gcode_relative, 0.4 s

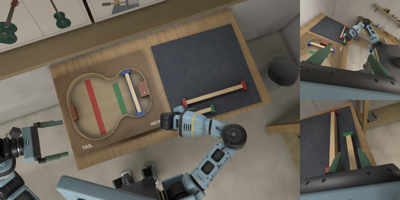R 367 -479 94, -4 -79 -62, -100 4 0, 44. L 431 90 477, -10 -90 -42, -97 0 23, 110. Base. Camera 331 -211 1271, 16 -6 -99, -33 -94 0

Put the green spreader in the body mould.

T1 G91 G1 X-0.2 Y-11.4 Z-20.2
